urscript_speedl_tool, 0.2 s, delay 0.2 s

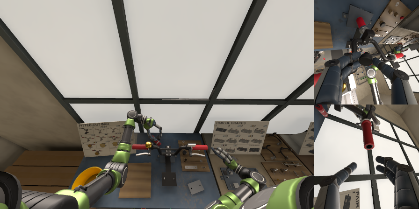R 392 707 293, -73 -35 59, 2 -87 -49, 43, tips 0 -31 146, 12 29 147, -12 29 146. L 7 688 379, 55 63 -55, 83 -40 38, 24, tips 0 21 145, 12 -22 147, -12 -20 147. Base. Camera 1703, 0 69 72, 100 0 0

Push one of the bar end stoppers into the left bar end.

speedl(in_tool([0.001, 0.000, 0.001, 0.00, 0.00, 0.00]), a=5) # right
rq_move(167) # right
set_thumb([0.000, 0.000, 0.000]) # right
set_index([0.000, 0.000, 0.000]) # right
set_middle([0.000, 0.000, 0.000]) # right
speedl(in_tool([-0.058, -0.137, -0.182, -0.80, -0.24, -0.07]), a=5) # left
rq_move(236) # left
set_thumb([0.000, 0.000, 0.000]) # left
set_index([0.000, 0.000, 0.000]) # left
set_middle([0.000, 0.000, 0.000]) # left
set_base([0.000, 0.000, 0.00])
